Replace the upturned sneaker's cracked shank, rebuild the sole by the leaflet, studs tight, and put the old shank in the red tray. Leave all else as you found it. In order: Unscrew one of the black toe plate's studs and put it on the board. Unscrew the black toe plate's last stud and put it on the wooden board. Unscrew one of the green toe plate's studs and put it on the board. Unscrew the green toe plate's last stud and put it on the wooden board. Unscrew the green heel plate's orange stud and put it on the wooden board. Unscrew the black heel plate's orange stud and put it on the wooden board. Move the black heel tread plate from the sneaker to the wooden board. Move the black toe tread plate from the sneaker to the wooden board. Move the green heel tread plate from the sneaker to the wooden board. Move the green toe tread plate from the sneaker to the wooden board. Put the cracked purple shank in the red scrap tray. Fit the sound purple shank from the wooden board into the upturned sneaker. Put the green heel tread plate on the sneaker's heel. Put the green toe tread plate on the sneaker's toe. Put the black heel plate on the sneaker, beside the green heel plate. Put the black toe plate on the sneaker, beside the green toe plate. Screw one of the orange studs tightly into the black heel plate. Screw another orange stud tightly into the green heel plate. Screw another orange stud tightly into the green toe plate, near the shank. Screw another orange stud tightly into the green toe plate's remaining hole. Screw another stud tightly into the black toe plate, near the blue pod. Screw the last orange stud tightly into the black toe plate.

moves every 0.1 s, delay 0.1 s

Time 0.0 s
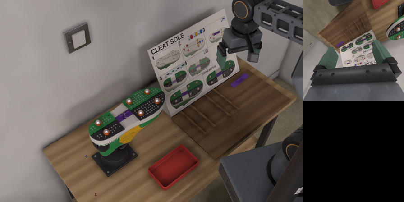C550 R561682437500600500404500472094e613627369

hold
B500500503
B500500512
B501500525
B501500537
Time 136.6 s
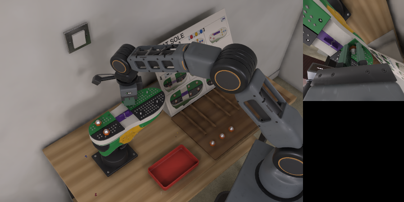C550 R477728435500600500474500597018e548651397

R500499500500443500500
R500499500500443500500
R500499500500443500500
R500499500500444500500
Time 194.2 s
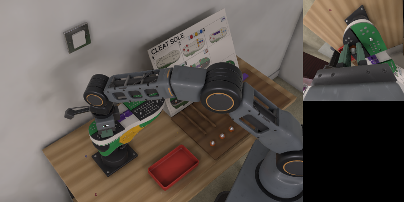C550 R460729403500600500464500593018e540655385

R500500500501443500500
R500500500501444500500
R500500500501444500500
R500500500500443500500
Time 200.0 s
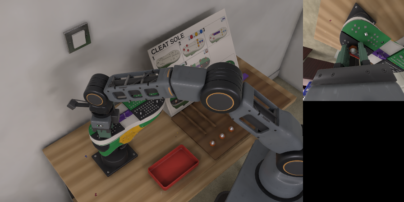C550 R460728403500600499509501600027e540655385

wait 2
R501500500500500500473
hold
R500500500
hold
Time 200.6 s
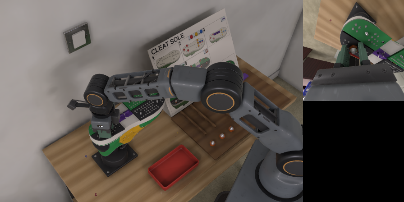C550 R460728403500600499509501600027e540655385

hold
hold
R500500499501488499500
R500500499501465499500
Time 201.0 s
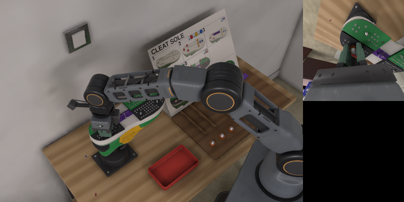C550 R460728403500600500509501600018e540655385

R500500499500449500500
R500500499500444500500
R500500499500443500500
R500500499500443500500
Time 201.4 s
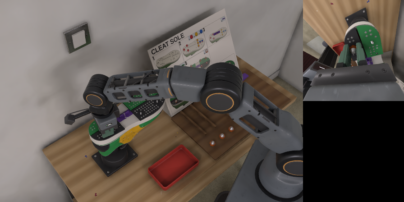C550 R460728403500600500445500583018e540655385

R500500499500443500500
R500500499500443500500
R500500499500443500500
R500500499500444500500
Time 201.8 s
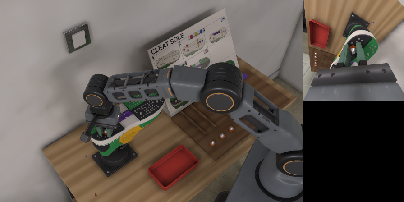C550 R460728403500600500401500511018e540655385

R500500499500444500500
R500500499500443500500
R500500499500443500500
R500500499500444500500
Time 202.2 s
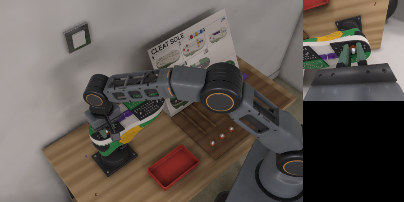C550 R460728403500600500428500431018e540655385

R500500499500443500500
R500500499500443500500
R500500499500444500500
R500500499500443500500
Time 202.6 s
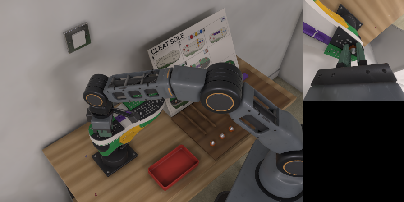C550 R460728403500600500506500400018e540655385

R500500499500443500500
R500500499500443500500
R500500499500443500500
R500500499500444500500
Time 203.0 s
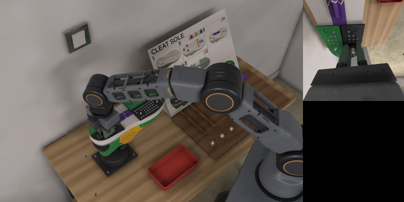C550 R460728403500600500581500441018e540655385

R500500499500444501500
R500500499500443500500
R500500499500456500510
R500500499500479501509
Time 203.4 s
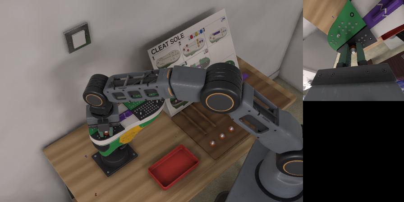C550 R460728403501600500597499524018e540655385

hold
hold
R500500501500514500500
R500500501500537500500
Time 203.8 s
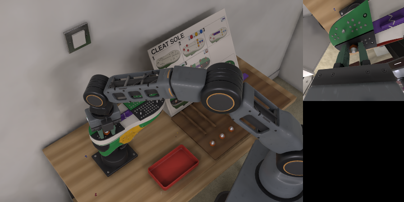C550 R460728402500600500591500541027e540655384

R500500500499552500500
R500500500499556500500
R500500500500556499500
R500500500500556499500
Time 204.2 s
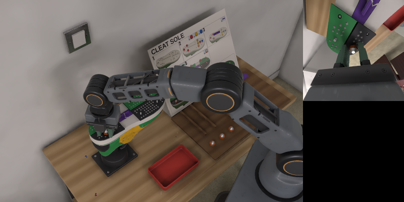C550 R460728402500600500596500473027e540655385

R500500500500557500500
R500500500500557501500
R500500500500557500500
R500500500499557500500
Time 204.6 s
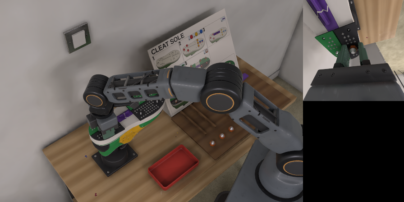C550 R460728403500600500541500409027e540655384

R500500500499556500500
R500499500500556500500
R500500500500557500500
R500500500500557500500
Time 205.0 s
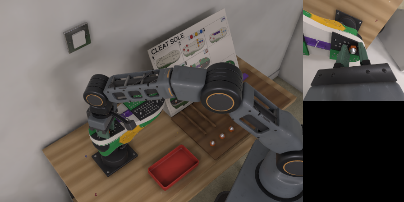C550 R460728403500600500457500410027e540655385

R500500501500557500500
R500500500499556500500
R500500500499556500500
R500500500500557500500
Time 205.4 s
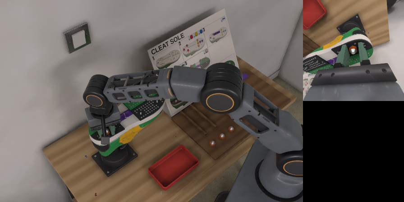C550 R460728402500600500403500475027e540655385

R500500500500557500500
R500500500500557500500
R500500500500556500500
R500500500500556500500
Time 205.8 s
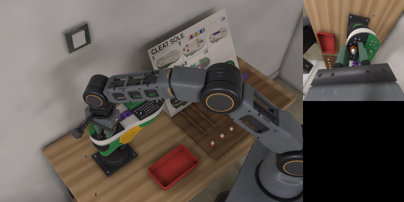C550 R460728403500600500419500558027e540655385

R500500500500556500500
R500500501500557500500
R501500501499543500473
R501499501499519500500
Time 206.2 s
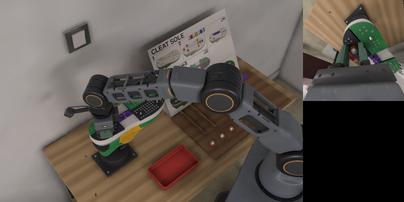C550 R460728403500600500493500600027e540655385

hold
hold
hold
hold
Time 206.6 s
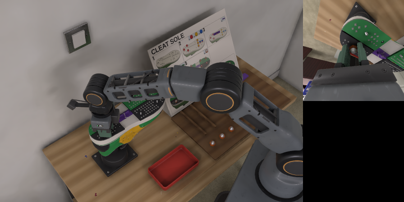C550 R460728403500600499509501600019e540655385

hold
hold
R499500499501488500500
R499500499501465500500
R499500499500449501500
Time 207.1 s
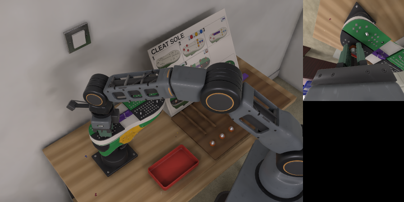C550 R460728403500600500502500600018e540655385

R499500499500444501500
R500500499500443500500
R500500499500443500500
R500500499500443501500
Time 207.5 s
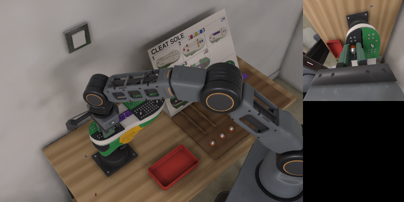C550 R460728403500600500428500569018e540655385

R500499499500444500500
R500499499500444500500
R500499499500443501500
R500499499500443500500
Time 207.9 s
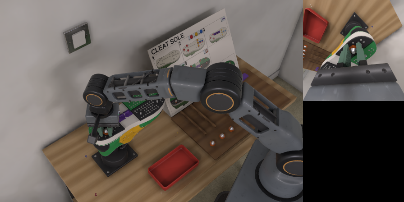C550 R460728403500600500401500490018e540655385

R500499499500443500500
R500499499500443500500
R500499499500444500500
R500499499500444500500
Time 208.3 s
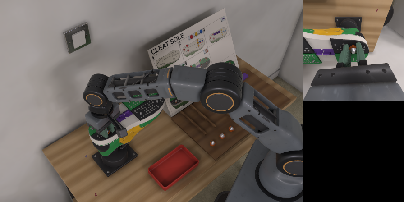C550 R460728403500600500445500417018e540655385

R500498499500443500500
R500498499500443500500
R500498499500443500500
R500498499500444500500
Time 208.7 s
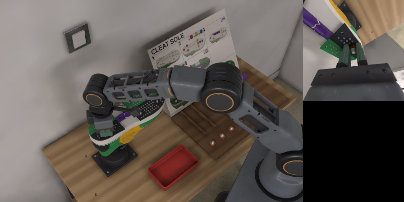C550 R460728403500600500528500404018e540655385

R500498499500444501500
R500498499500443501500
R500498499500443500500
R500498499500443501500
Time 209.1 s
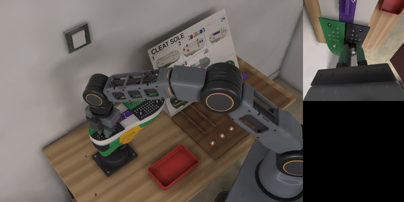C550 R460728403500600500591499460018e540655385

R500498500500443501500
R500499500500457500500
R500500500500480500500
hold
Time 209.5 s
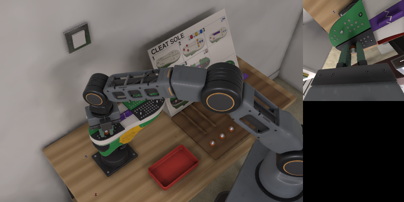C550 R460727403500600500593500537018e540655385

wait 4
R500500501
hold
hold
hold
R502488500500502500500
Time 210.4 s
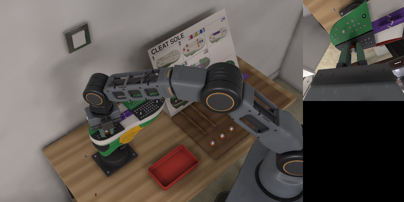C550 R460727403500600500591500540018e540655385

R507478501500505500500
R525479505500509500500
R543487509500512500500
R556494512500513500500
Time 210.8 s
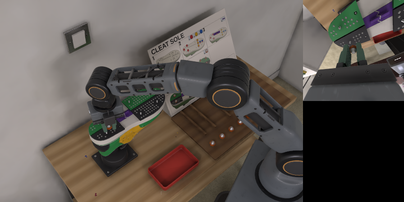C550 R465721404500600500594500533018e545649384

R561499513500513499500
R562503515500513499500
R562506517500514499500
R561510519500514499500
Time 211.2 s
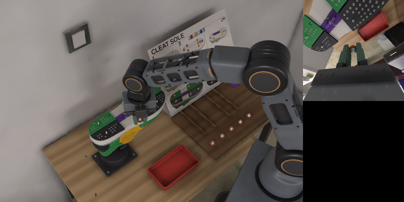C550 R491720409499600500599501514018e565636383

R559514521500513499500
R557518524500513499500
R556521526500513499500
R554524527501512499500
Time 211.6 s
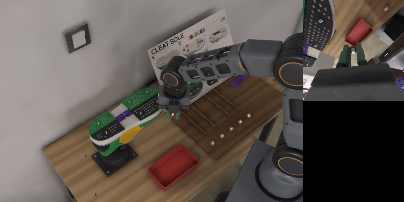C550 R517725418499600500600501493018e580630382

R552526528501512499500
R551527529500513499500
R552528529500513499500
R552527529501513499500
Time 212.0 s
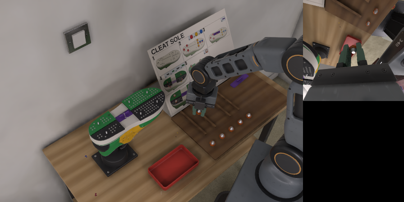C550 R541736430500600499596500473018e585629385

R551527529501513499500
R552527529501512499500
R552527529501512499500
R552527530500513499500
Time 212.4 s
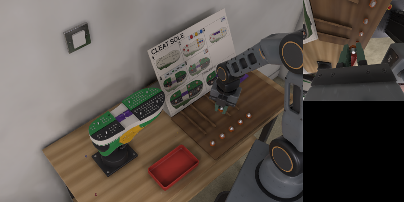C550 R564748442500600500589500455018e587631395

R552527530500513499500
R552528529501513499500
R552528529501513499500
R549528528501512499500
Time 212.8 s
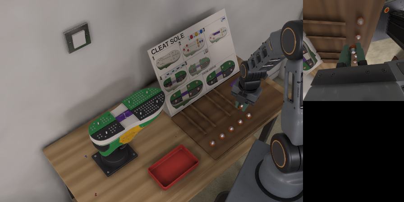C550 R586760454500600500578500438018e593638410

R544529525500512500500
R529530517500510500500
R514529508501507499500
R504521503501504499500
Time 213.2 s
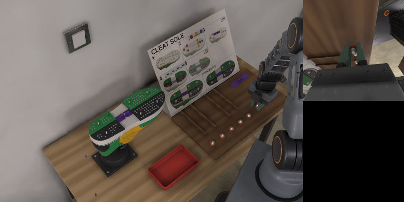C550 R604773464499600499566500425018e602648424

R501511501
hold
hold
R500502500500500500512
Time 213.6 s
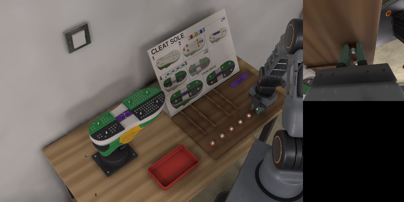C550 R606779464500600500563500423018e603651428

hold
hold
hold
hold
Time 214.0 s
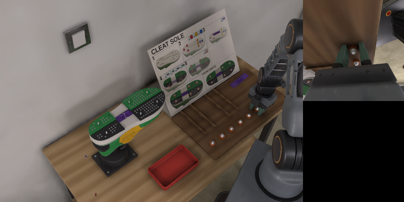C550 R606779464500600500563500423030e603652428

hold
R499488500
R497476499
R487468495
R475465492
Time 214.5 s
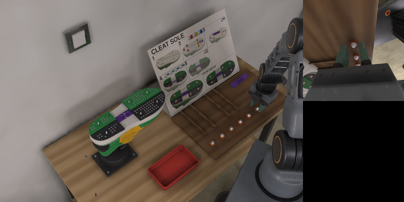C550 R604772464500600500563500423030e602648425

R462466487
R452467484499500500497
R448468483
R448468482
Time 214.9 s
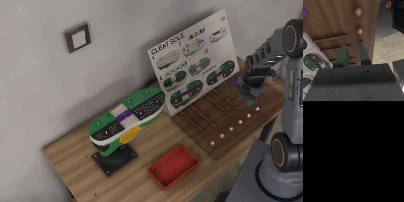C550 R586757458501600500563500423030e594638411

R448468482
R448468482
R448467482
R448467482500500501497
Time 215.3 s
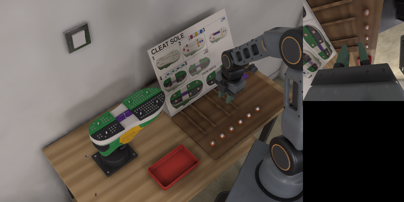C550 R563742451501600500563500423027e588632397

R448468483
R447470482499500501500
R445473482
R444476482
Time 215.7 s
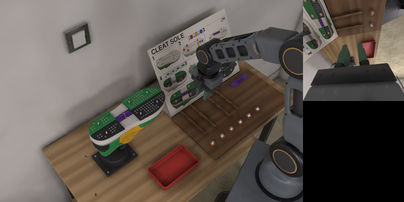C550 R540728443500600500563500423024e585630389

R442480481
R441484480499500501497
R440489480
R439493480500500500496
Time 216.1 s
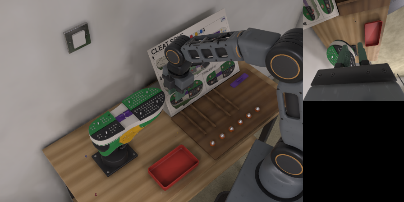C550 R515720435500600500563500423024e577632388

R439496480
R439499480
R442501481
R446503483
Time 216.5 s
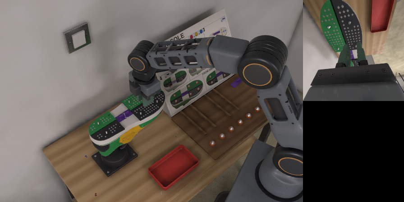C550 R488718426501600500563500423020e562639390

R461507488
R477511493
R490508497
hold
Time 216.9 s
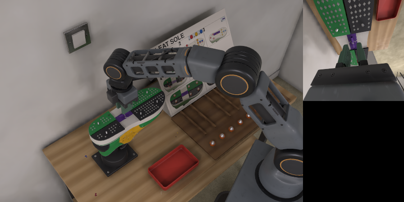C550 R474721421501600500563500423020e550647391

hold
hold
hold
R500507501
R500515501
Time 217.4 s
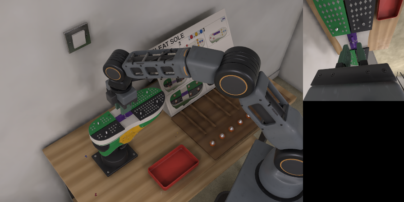C550 R473722421500600500563500423020e549648391

R499519500
R499518500
R500514500
R501508500
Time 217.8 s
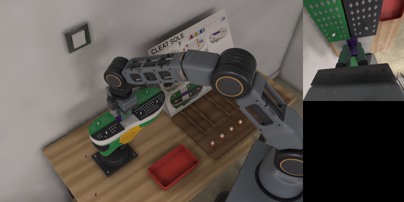C550 R473730421501600500563500423020e547650392

R500503500
R500501500
hold
hold
R500501500500500500480
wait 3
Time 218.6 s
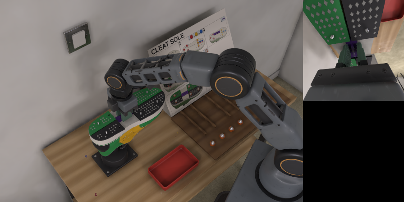C550 R473731421500600500563500423020e547650392

hold
hold
hold
hold
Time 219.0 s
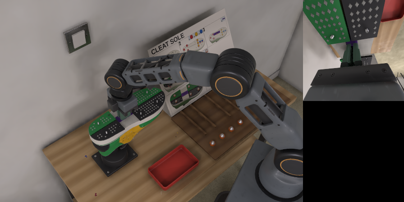C550 R473731421500600500563500423004e547650392

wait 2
R500500500
R500499500
R500497500
R500496500
R501497499
R502499498
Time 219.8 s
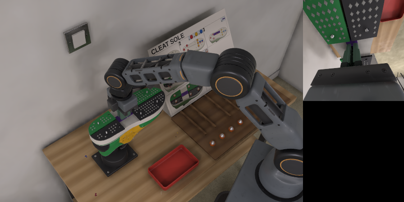C550 R473730421500600500563500423004e547650392

R503500497
R504500495
R504500494
R504499495
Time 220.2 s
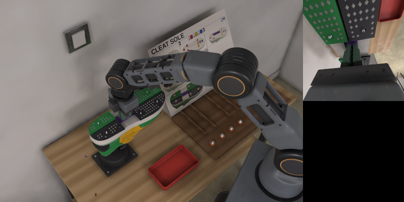C550 R475730420500600500563500423004e548648391

R503500497
R501501499
hold
hold
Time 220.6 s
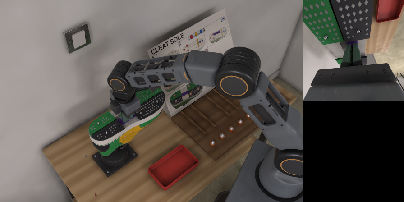C550 R476730418500600500563500423004e549647390

R500500500500500500510
hold
hold
hold
hold
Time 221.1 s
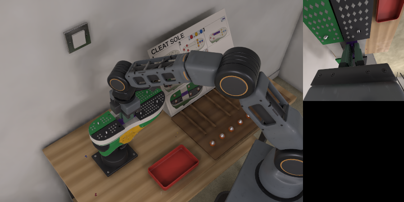C550 R476730418500600500563500423013e549647390

hold
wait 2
R500489500
R499478499500500500507
R496477495
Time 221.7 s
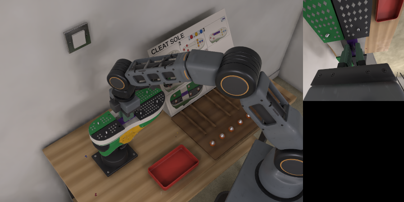C550 R475727418500600500563500423014e550647390

R492484491501500500520
R487492486
R485498483501500499528
R483502482502500498500
